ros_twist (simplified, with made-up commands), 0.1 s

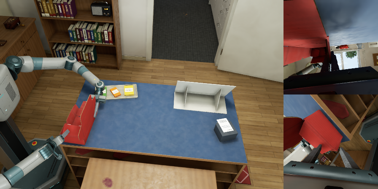R 484 -103 87, -2 84 -54, -79 -35 -50, 79. L 642 112 54, 0 -96 -28, 100 2 -4, 4. Base. Camera 1117 -955 1429, -7 69 -72, 99 11 1

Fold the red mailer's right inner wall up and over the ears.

right_twist: {linear: {x: 0.038, y: 0.004, z: -0.012}, angular: {x: -0.25, y: -0.61, z: 0.43}}
right_gripper: {position: 0.073}
left_twist: {linear: {x: 0.000, y: 0.000, z: 0.000}, angular: {x: 0.00, y: 0.00, z: 0.00}}
left_gripper: {position: 0.000}
cmd_vel: {linear: {x: 0.000, y: 0.000}, angular: {z: 0.00}}
